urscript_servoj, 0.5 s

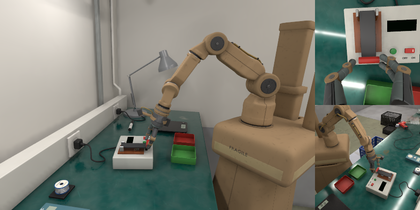R joints 36 47 99 -2 16 81, 387 -238 88, 28 -19 -94, -56 -83 1, 49, tips 0 -32 122, 10 32 123, -10 31 123. Torso joints 437. Camera 779 336 422, -58 -78 -25, -81 59 3
servoj([0.6350, 0.8218, 1.7352, -0.0295, 0.2797, 1.4185])
rq_move(137)
set_thumb([0.000, -0.032, 0.122])
set_index([0.010, 0.032, 0.123])
set_middle([-0.010, 0.031, 0.123])
set_torso([0.437])

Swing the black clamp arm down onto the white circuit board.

servoj([0.6368, 0.7767, 1.7589, -0.0236, 0.3086, 1.4000])
rq_move(74)
set_thumb([0.000, -0.045, 0.122])
set_index([0.010, 0.046, 0.122])
set_middle([-0.010, 0.044, 0.123])
